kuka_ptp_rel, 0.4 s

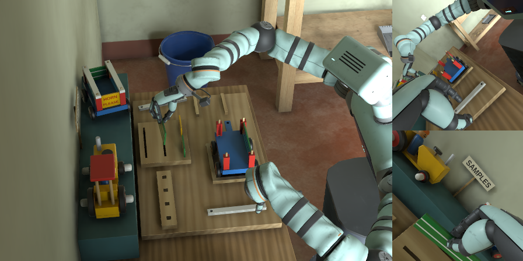R joints 116 59 -73 86 -139 82 -146, 719 -135 137, 19 1 -98, 98 3 19, 0, tips 12 30 104, 17 41 105, 3 44 105. L joints 98 88 -48 105 159 -96 -10, 498 218 157, 0 0 -100, -7 100 0, 15, tips 13 -20 104, 13 -59 105, 5 -37 62. Torso joints 88. Base. Camera 714 1273 1339, -5 -75 -66, -100 7 0

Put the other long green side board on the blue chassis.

R: PTP_REL {A1 7.31, A2 3.40, A3 -0.70, A4 15.40, A5 -1.18, A6 11.56, A7 6.78}
L: PTP_REL {A1 0.00, A2 -0.05, A3 -0.02, A4 -0.07, A5 -0.01, A6 -0.03, A7 -0.01}
L: GRIP(15.2)
